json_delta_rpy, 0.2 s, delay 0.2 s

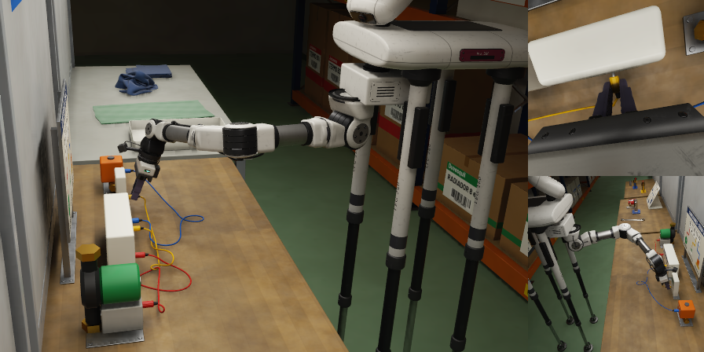R 855 -210 55, 35 0 -94, 0 -100 0, 14. Base. Camera 947 1643 848, -25 -90 -37, -97 25 4

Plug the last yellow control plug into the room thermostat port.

{"arm": {"position": {"x": 2.1, "y": 0.3, "z": -0.2}, "grip": 0.00}}
